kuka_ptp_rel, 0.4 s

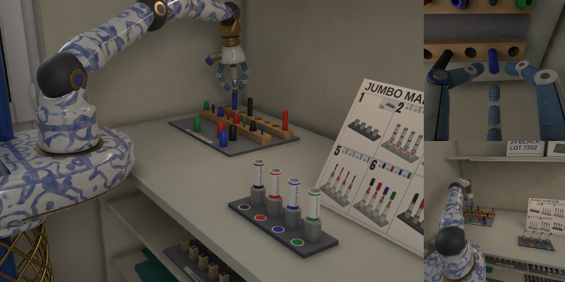R joints -24 64 -22 39 22 71 -48, 707 202 113, 14 6 -99, 52 84 12, 35, tips 0 -25 146, 22 12 146, -22 13 146. Torso joints 491. Base. Camera -291 -1138 522, 53 78 -34, 83 -56 -1

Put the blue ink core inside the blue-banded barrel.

PTP_REL {A1 0.06, A2 1.19, A3 0.34, A4 0.36, A5 0.02, A6 -1.58, A7 -0.10}
GRIP(21.1)
SET_thumb({thumb_x 0.0, thumb_y 5.3, thumb_z 0.0})
SET_index({index_x -4.9, index_y -2.5, index_z 0.0})
SET_middle({middle_x 4.8, middle_y -2.5, middle_z 0.0})
